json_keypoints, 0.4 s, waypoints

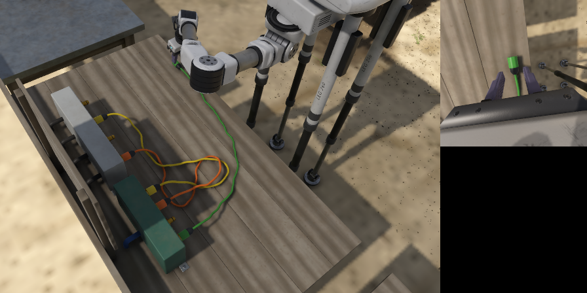R 440 -331 61, 1 -26 -97, -100 -5 0, 40. Base. Camera 1081 673 1133, -39 -43 -82, -79 60 6
{"arm": {"points": [438.9, -300.5, 177.3, 470.2, -329.7, 61.2, 410.4, -333.0, 61.4]}, "base": [0.0, 0.0, 0.000]}

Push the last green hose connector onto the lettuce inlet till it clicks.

{"arm": {"points": [442.3, -316.7, 131.8, 471.3, -347.3, 15.5, 411.3, -348.0, 16.2]}, "base": [-0.1, 0.0, 0.000]}
